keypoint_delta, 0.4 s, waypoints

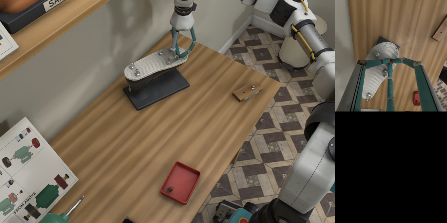R 72 887 912, 0 100 0, 50 0 -86, 9, tips 0 -11 199, 8 7 200, -12 3 199. Base. Camera 1071, 2 81 58, 100 -3 0

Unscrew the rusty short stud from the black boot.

R499500500494501476505501523t500508498i488492495m513494495 B500500500
